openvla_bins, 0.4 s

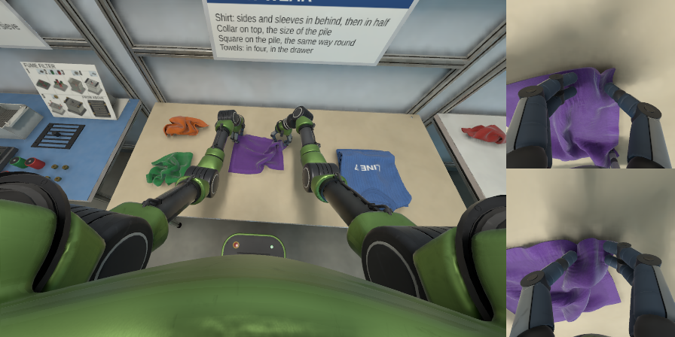R 161 -159 990, 0 45 89, 95 28 -14, 39, tips 0 -29 146, 12 26 147, -12 28 147. L -84 -188 1006, 0 45 89, 45 -80 40, 39, tips 0 29 145, 12 -27 146, -12 -28 146. Base. Head 3 63. Camera 1645, 0 -45 -89

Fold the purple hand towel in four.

128 125 123 128 128 128 77 128 128 128 128 128 128 128 128 128 128 126 124 128 128 128 80 128 128 128 128 128 128 128 128 128 128 128 128 128 128
